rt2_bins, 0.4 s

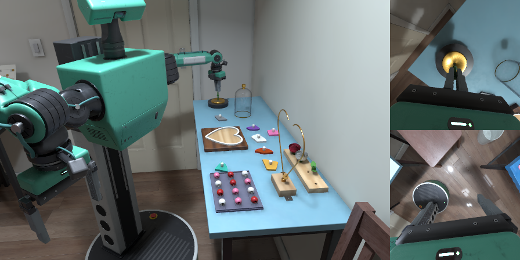R 343 -463 285, 0 0 -100, 0 -100 0, 110. L 58 805 105, 3 9 -100, 92 -38 0, 7. Base. Camera 760 -679 654, -46 77 -45, 87 49 -5

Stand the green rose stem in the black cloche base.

0 128 128 128 128 128 128 0 128 128 124 128 128 128 240 128 128 128
